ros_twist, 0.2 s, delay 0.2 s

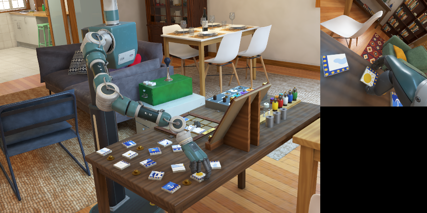R 676 -258 802, 0 0 -100, 97 -25 0, 61, tips 15 9 124, 24 86 126, 7 84 125, -10 40 66, -21 39 60. Base. Camera 1354 -1438 1605, -55 76 -34, 82 56 -7

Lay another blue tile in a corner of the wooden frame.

twist: {linear: {x: -0.002, y: 0.000, z: 0.000}, angular: {x: 0.00, y: 0.00, z: 0.00}}
gripper: {position: 0.038}
thumb: {thumb_x: 0.005, thumb_y: 0.034, thumb_z: -0.005}
index: {index_x: -0.005, index_y: 0.000, index_z: -0.005}
middle: {middle_x: 0.000, middle_y: -0.016, middle_z: -0.005}
ring: {ring_x: 0.000, ring_y: 0.000, ring_z: -0.011}
little: {little_x: -0.001, little_y: -0.001, little_z: -0.011}
cmd_vel: {linear: {x: 0.000, y: 0.000}, angular: {z: 0.00}}
